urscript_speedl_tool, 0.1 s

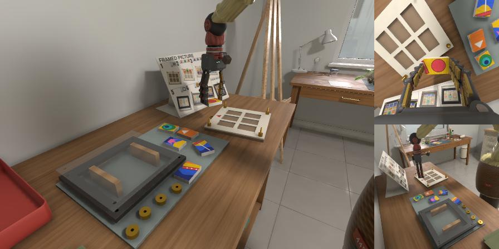R 104 262 781, 0 100 -1, -87 0 -49, 69. Base. Camera 1218, -1 44 90, 100 1 0

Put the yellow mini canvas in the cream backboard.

speedl(in_tool([-0.045, -0.198, 0.000, 0.00, -0.02, 1.47]), a=5)
rq_move(131)
set_base([0.000, 0.000, 0.00])
